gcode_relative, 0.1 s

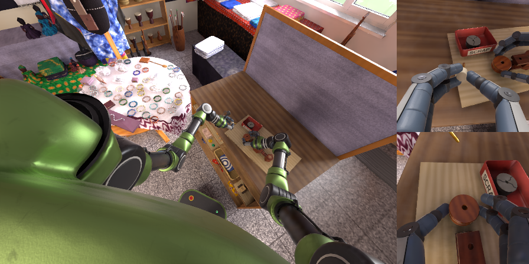R 630 -86 44, 49 55 -68, 84 -49 22, 43, tips 0 -28 145, 12 36 147, -12 29 150. L 651 45 104, 59 -53 -61, -67 -74 0, 4, tips 0 13 144, 12 -9 146, -12 -9 146. Base. Camera 95 28 890, 44 21 -87, 43 -90 0

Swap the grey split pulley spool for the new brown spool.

T1 G91 G1 X0.0 Y0.0 Z0.0 A0.0 B0.0 C0.0 S28.5
T2 G91 G1 X0.0 Y0.0 Z0.0 A0.0 B0.0 C0.0 S0.0
